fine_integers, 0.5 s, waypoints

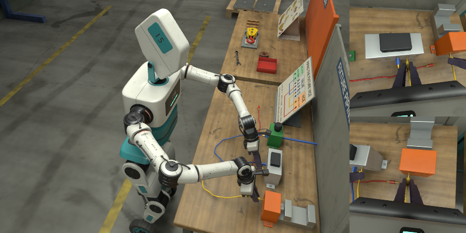R 633 -230 59, 36 16 -92, 7 -99 -14, 13. L 623 -44 59, 40 -18 -90, 7 -97 23, 13. Base. Camera 560 -1088 1270, -26 70 -67, 94 34 -1
63291,-22977,5897,-29371,-584,-5580,1345,62262,-4352,5905,28634,1685,5889,1345,0,0,0

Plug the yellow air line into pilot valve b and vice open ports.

64424,-22878,5929,-29324,-595,-5680,0,63376,-4308,6009,28612,1674,5922,0,2,-3,-1
